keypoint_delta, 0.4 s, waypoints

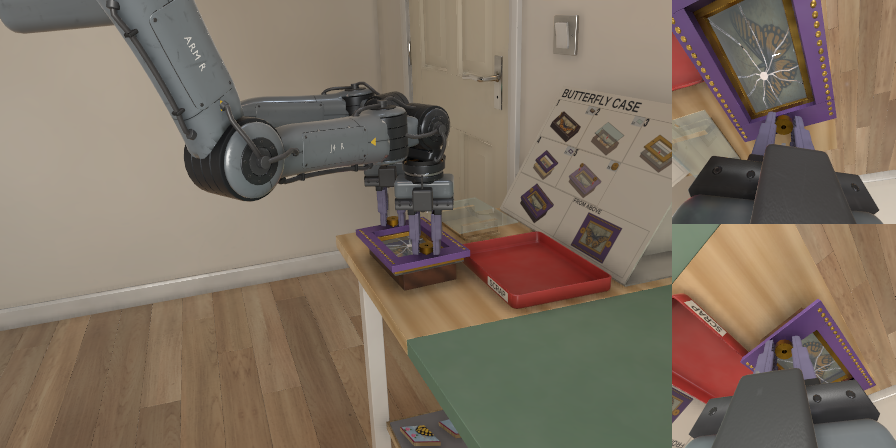R 121 403 950, 0 100 0, -98 -1 22, 24. L 77 403 1100, 0 100 0, -98 0 22, 24. Base. Camera 474, -3 35 94, 100 9 0

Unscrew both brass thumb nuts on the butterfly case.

R500500501472500520527500476 L500500499528500478473500522
